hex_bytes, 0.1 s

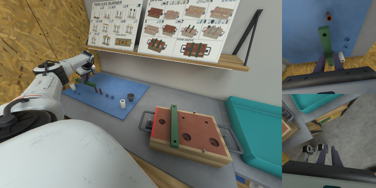R 396 279 -112, 0 100 0, 51 0 -86, 20. L -473 405 692, -48 85 22, -43 0 -91, 28. Base. Head 45 38. Camera 478, 0 61 79, 100 0 0

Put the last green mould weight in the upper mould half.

800800800800800800D8181A8186EA7C77FC7B7FFF800800800800800
